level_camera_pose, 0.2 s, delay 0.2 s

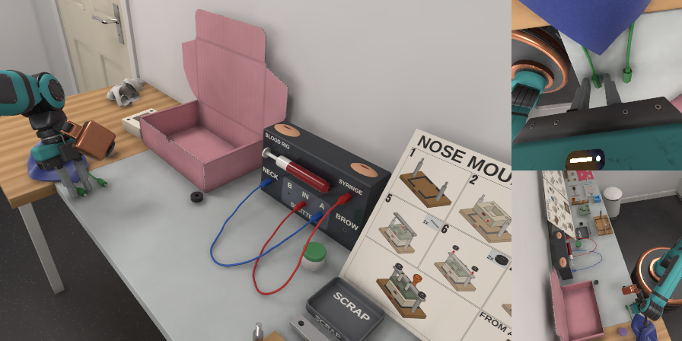R -394 539 701, 27 93 -24, 65 0 76, 25. Camera 554, 2 56 83, 100 -3 0
R401635425527593476565500576025

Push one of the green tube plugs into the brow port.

R403634424527593476565500576000
